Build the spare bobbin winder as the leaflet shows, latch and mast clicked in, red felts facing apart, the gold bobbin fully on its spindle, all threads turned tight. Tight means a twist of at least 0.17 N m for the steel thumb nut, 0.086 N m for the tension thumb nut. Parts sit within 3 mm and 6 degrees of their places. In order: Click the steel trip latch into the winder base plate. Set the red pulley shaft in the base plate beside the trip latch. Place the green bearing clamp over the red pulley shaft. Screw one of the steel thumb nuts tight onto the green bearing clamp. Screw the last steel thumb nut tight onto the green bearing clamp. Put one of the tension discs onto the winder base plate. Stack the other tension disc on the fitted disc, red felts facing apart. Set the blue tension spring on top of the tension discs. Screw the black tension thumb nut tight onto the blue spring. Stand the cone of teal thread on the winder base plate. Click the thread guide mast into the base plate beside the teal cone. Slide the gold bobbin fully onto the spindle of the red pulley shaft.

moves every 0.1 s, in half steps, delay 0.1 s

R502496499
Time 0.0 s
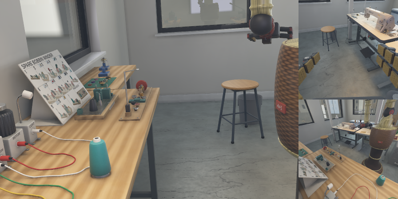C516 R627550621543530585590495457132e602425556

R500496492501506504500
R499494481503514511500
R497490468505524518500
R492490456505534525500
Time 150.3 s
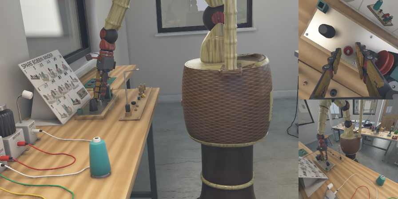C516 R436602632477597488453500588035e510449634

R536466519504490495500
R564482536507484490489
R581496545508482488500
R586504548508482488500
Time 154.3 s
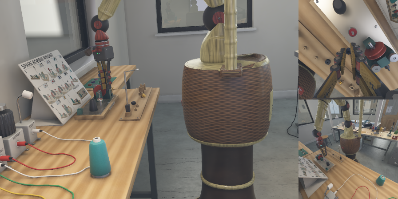C516 R442592636501600501427500568011e511443631

R466496481
R483510493
R496510499
hold
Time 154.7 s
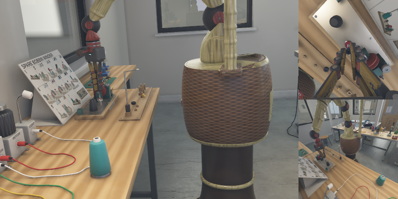C516 R435592632501600501427500568011e506445629

hold
R504496501
hold
R502502501
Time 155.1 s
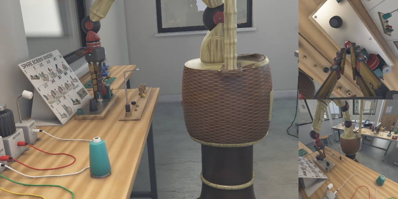C516 R435592632501600500427500568011e506446629

R502506499
R502506499
R502504501
R504502501
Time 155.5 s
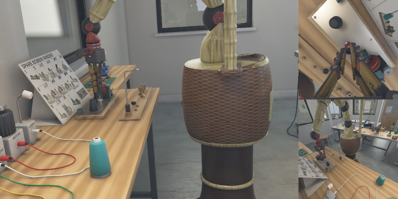C516 R435594632501600500427500568011e505446629

R504502501
R502502501
R502504501
R503504503
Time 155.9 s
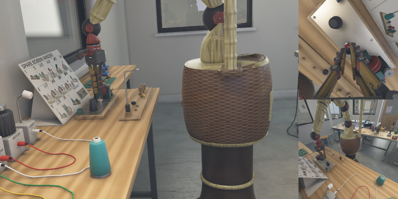C516 R435595632501600500427500568011e504447629

R503506503
R502506501
R504508501
R504508501
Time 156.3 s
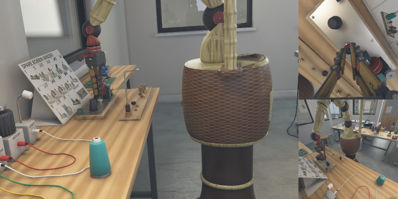C516 R435597632501600500427500568011e503448629

R504508501
R502506501
R502506501
R504508501
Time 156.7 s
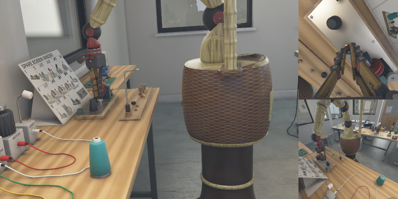C516 R435599632501600500427500568011e502449629

R504508501
R502496501
hold
hold
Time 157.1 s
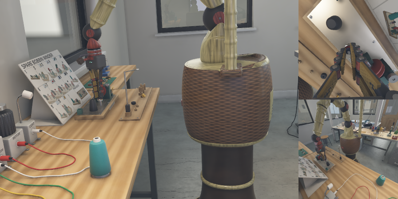C516 R435600632501600500427500568011e501450629

hold
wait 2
R503496503499502502513
hold
hold
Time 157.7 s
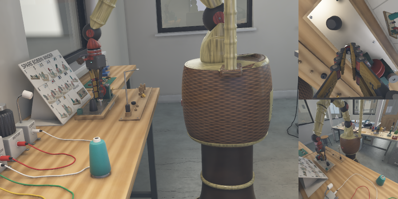C516 R435600632500600500427500569011e502450629

hold
hold
hold
hold
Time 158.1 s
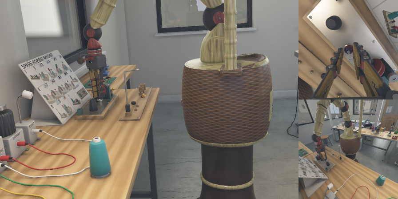C516 R435600632500600500428500569024e502450629

hold
R502478501500498500500
R506458502500494500500
R518454503500484500500
R538464505500474500507
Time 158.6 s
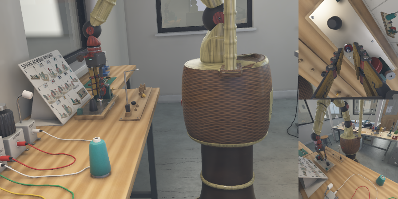C516 R435596632500600500426500567024e504447629

R554482508500468500500
R568500510500466500500
R580516511501466498500
R584522512501466498500
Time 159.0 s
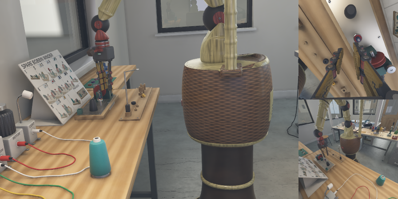C516 R446593633499600500413499549027e512442629

R588528512500466500500
R586530513500468500500
R574530512501472498500
R558528509501476498500
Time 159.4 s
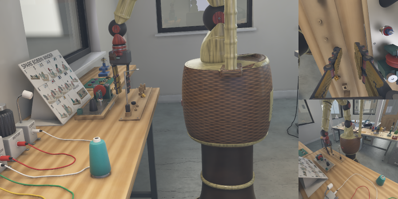C516 R465599636499600500403499525031e518440631

R534526504500484500500
R516522503500492500500
R508512502
hold
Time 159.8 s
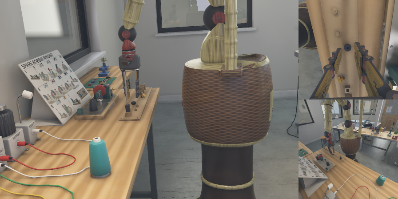C516 R473605637500600501401499512031e518442632

hold
hold
R502510501498500499500
R500524500
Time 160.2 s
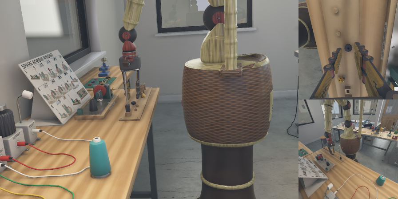C516 R473606637500600501401500512031e518442632

R502526501
R502516501500500500481
R504506501
hold
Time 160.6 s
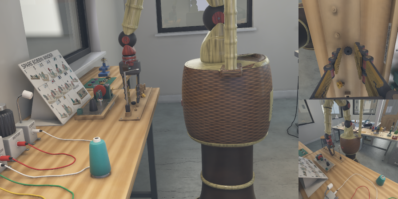C516 R473611637501600500401501512031e513446632

hold
R502498501
hold
hold
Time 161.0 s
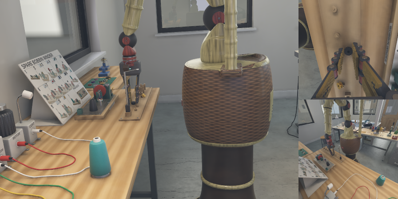C516 R473611637500600500401500512020e513446632

hold
hold
R498482501500492500500
R490466499500482500500
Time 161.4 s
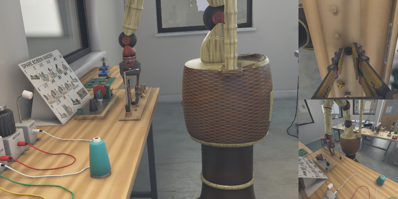C516 R473611636500600500401500512019e513446632

R471456498500468500500
R454456495500454500500
R437458494498446499500
R429460493498444499500
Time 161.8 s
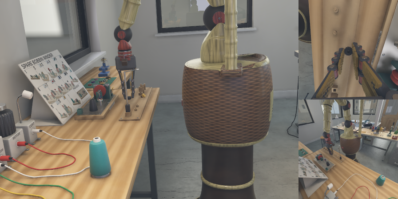C516 R467604636500600500401500489019e516442631

R427462493499444502500
R427462493499444502500
R429462493499446502500
R431466494499446502500
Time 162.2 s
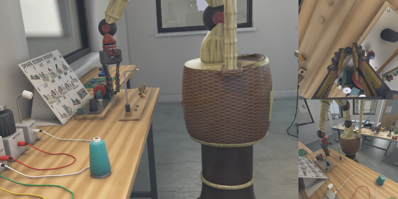C516 R451596634501600500415500448019e512442630

R442474493500450500500
R452482494500458500500
R471498498499472502500
R489510501499486502500
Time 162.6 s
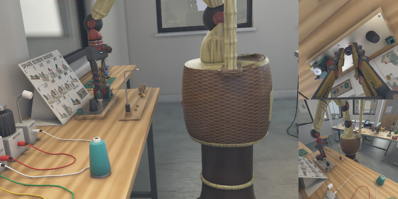C516 R437590632501600500439501420019e507444629

R499508502499494502500
hold
hold
R504498501
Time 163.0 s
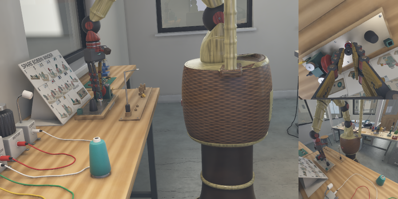C516 R435592632500600500445500416019e506446629

R504502501
R503506503
R501506502
R502504501
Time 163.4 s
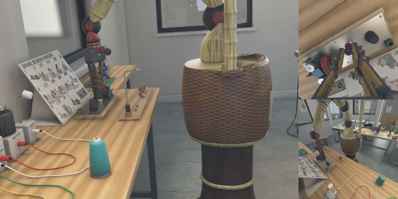C516 R435593632500600500445500416019e505446629

R504502501
R504502501
R502502501
R502502501
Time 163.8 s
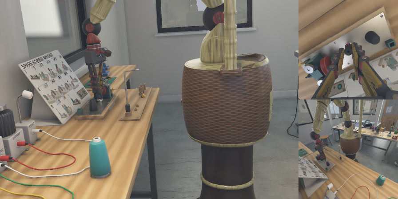C516 R435595632500600500445500416019e505447629

R502504501
R503504503
R503504503
R503506503
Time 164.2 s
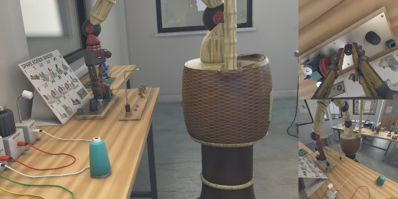C516 R435596632500600500445500416019e504448629

hold
R501498502
hold
hold
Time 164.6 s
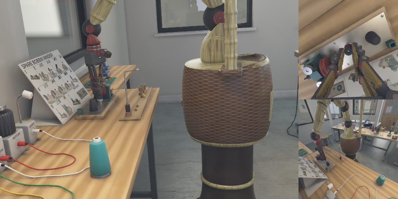C516 R435596632500600500445500416019e504448629

hold
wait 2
R503498503502544501500
R503498503502590501500
R503498503500604500500
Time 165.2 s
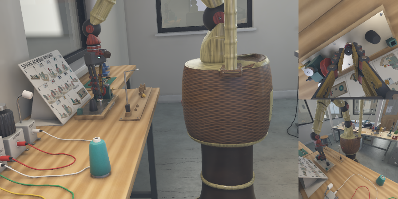C516 R435596632500600500435500424019e504448629

R503498503500606500500
R503498503502606501500
R503498503502606501500
R503498503500606500500
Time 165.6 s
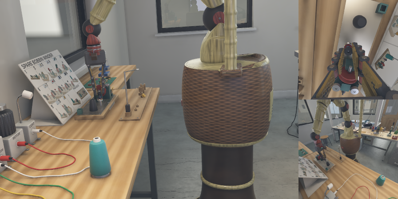C516 R435596632500600500400500493019e504448629

R503498503500606500500
R503498503502606501500
R503498503502606501500
R503498505500606500500
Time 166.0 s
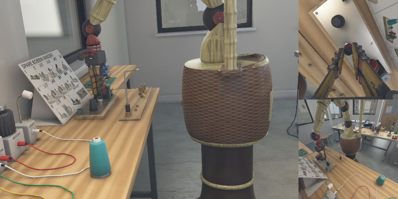C516 R435596632500600500426500567019e504448629

R503498505500598500510
R503498505502562501508
R503498503502516501500
R503498503502460501500
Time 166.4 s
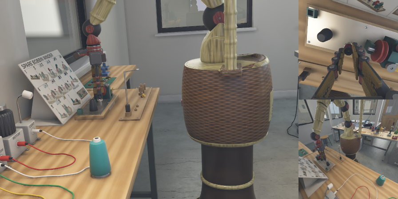C516 R435596632500600500482500598020e504448629

R503498503500414500500
R504496501500394500500
R502496501500390500500
R502496501500390500500
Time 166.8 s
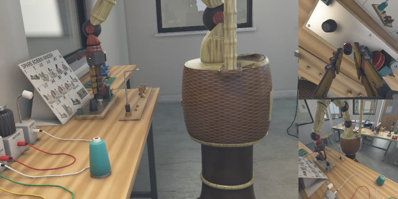C516 R435596632500600500435500576027e504448629

R502496501500390500500
R504496501500390500500
R504496501500390500500
R502498501500390500500
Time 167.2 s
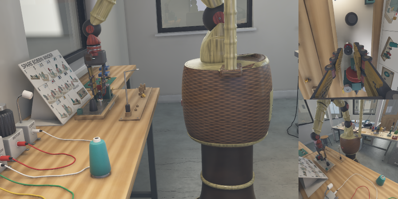C516 R435596632500600500400500502027e504448629

R502498501500392500500
R501496502500392500500
R503496503500390500500
R504496501500390500500
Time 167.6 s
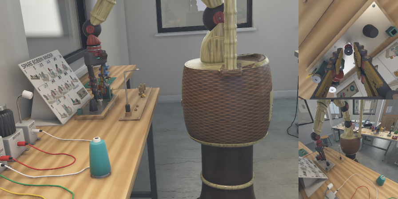C516 R435596632500600500431500428027e504448629

R502496501500390500500
R502496501500390500500
R502498501500390500500
R502498501500390500500
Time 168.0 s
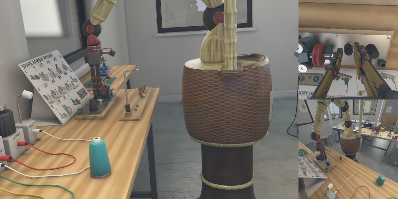C516 R435596632500600500508500400027e504448629

R501496502500392500500
R503496503500392500500
R504496501500390500500
R502496501500390500500
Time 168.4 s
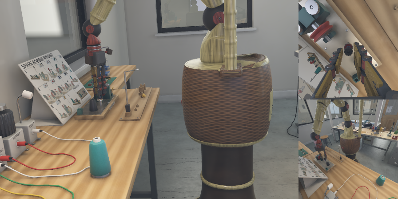C516 R435596632500600500579500438027e504448629

R502496501500398500484
R502498501500438500500
hold
hold
